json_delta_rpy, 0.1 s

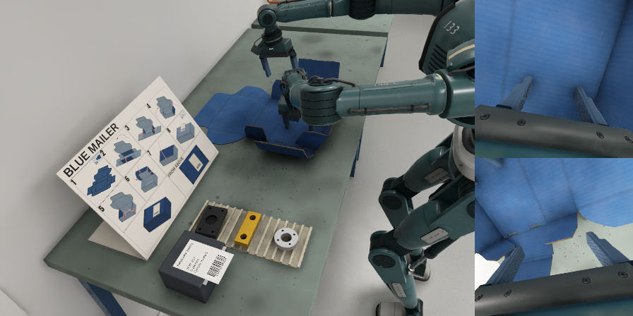R 592 -132 107, -21 -1 -98, 96 -16 -21, 106. L 477 39 16, 0 -21 -98, -100 -1 0, 70. Base. Camera 195 972 773, 37 -65 -67, -91 -40 -11

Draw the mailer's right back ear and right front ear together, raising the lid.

{"right": {"position": {"x": 0.1, "y": 0.3, "z": 0.1}, "rotation": {"roll": 0.1, "pitch": 0.1, "yaw": 0.2}}}
